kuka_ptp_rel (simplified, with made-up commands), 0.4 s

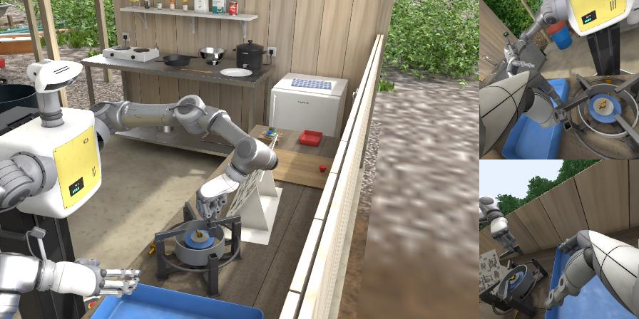R joints -37 76 29 122 -60 30 -154, 437 -357 251, 20 84 -50, 97 -24 0, 104, tips 9 -10 133, 25 113 135, 7 113 135, -11 113 131. L joints 106 16 -107 41 -19 95 71, 604 -104 264, -3 4 -100, 84 55 -1, 0, tips 17 -41 132, 19 -62 134, 7 -49 68, -11 -47 60. Torso joints 714. Base. Camera 882 -1023 933, -19 87 -45, 97 22 3

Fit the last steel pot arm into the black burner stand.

R: PTP_REL {A1 -0.07, A2 -0.06, A3 0.08, A4 0.06, A5 -0.02, A6 0.01, A7 0.00}
R: GRIP(103.5)
L: PTP_REL {A1 -2.88, A2 -3.16, A3 -0.75, A4 -2.85, A5 -0.47, A6 -2.77, A7 0.31}
L: SET_thumb({thumb_x 0.0, thumb_y 0.0, thumb_z -1.0})
